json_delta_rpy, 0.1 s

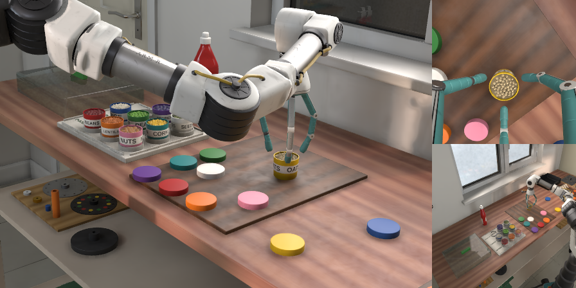R 152 -739 1003, 0 0 -100, -67 -74 0, 75, tips 0 -44 200, 38 22 200, -38 22 199. Base. Camera -1261 -307 1603, 91 -17 -37, -18 -98 2

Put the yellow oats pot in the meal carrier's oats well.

{"arm": {"position": {"x": -1.0, "y": 0.0, "z": -3.0}, "grip": 0.38, "thumb": {"thumb_x": 0.0, "thumb_y": 2.7, "thumb_z": 0.0}, "index": {"index_x": -2.0, "index_y": -1.1, "index_z": 0.0}, "middle": {"middle_x": 2.7, "middle_y": -2.4, "middle_z": 0.0}}}
